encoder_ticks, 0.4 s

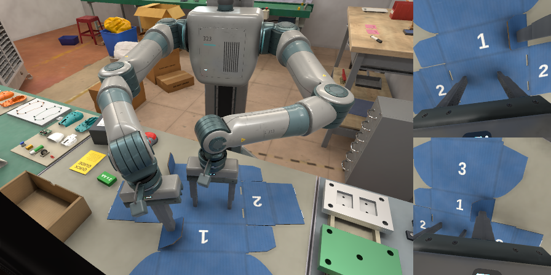R joints 86 6 -85 43 -87 86 -153, 781 -22 39, -3 18 -98, 17 -97 -18, 0. L joints 83 19 -85 81 82 -92 68, 675 70 15, 0 0 -100, 12 -99 0, 90. Torso joints 602. Base. Camera 1077 146 595, -76 -17 -63, -21 98 -1
3032,2111,1083,2540,1058,3023,311,0,2989,2265,1086,2968,2986,1003,2823,90,602,0,0,2048

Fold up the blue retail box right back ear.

3016,2094,1072,2523,1045,3008,309,0,2980,2261,1081,2962,2981,1012,2817,90,601,0,0,2048
